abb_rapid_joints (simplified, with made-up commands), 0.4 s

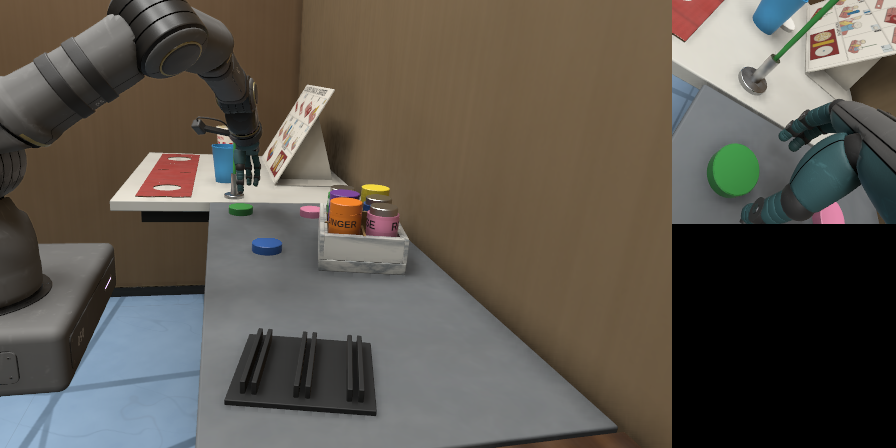R joints 3 50 68 94 -56 34 10, 396 410 65, 0 0 -100, 35 94 0, 64, tips 13 1 105, 18 78 106, 3 78 105. Torso joints 475. Base. Camera 333 -606 293, 24 93 -29, 97 -23 7
MoveAbsJ [3.2,50.5,68.4,93.7,-55.9,34.2,10.0], v10, fine, tool0;
g_MoveTo 64.3;
Set_thumb [12.6,0.7,104.6];
Set_index [17.9,77.7,105.6];
Set_middle [2.9,77.6,105.5];
Set_torso [475.0];
Set_base [0.0,0.0,0.0];

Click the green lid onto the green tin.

MoveAbsJ [0.4,52.6,66.3,94.3,-59.6,32.1,12.5], v80, fine, tool0;
g_MoveTo 64.6;
Set_thumb [12.7,0.6,104.6];
Set_index [17.9,77.9,105.6];
Set_middle [2.9,77.8,105.5];
Set_base [0.0,-0.2,0.0];
